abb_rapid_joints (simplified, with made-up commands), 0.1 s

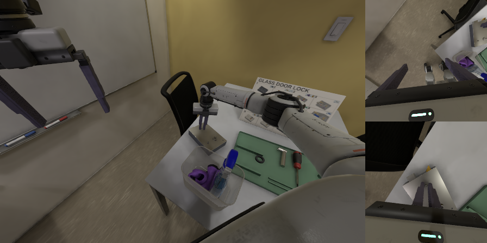R joints 72 38 -81 55 -100 80 44, 585 -349 57, 0 0 -100, -46 -89 0, 13. L joints 128 25 -105 83 -57 97 -125, 465 121 407, 0 0 -100, 0 -100 0, 128. Torso joints 373. Base. Head -23 43. Camera 146 -32 597, 67 -29 -68, -39 -92 0
T_ROB_R: MoveAbsJ [72.2,37.7,-81.2,54.5,-100.1,79.9,43.8], v10, fine, tool0;
T_ROB_R: g_MoveTo 13.4;
T_ROB_L: MoveAbsJ [127.7,25.1,-104.8,82.9,-56.9,96.7,-124.7], v10, fine, tool0;
T_ROB_L: g_MoveTo 128.0;
Set_torso [372.5];
Set_base [0.0,0.0,0.0];
Set_head [-23.0,43.0];

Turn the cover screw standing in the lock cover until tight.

T_ROB_R: MoveAbsJ [72.6,37.7,-82.1,54.5,-99.4,79.6,15.8], v40, fine, tool0;
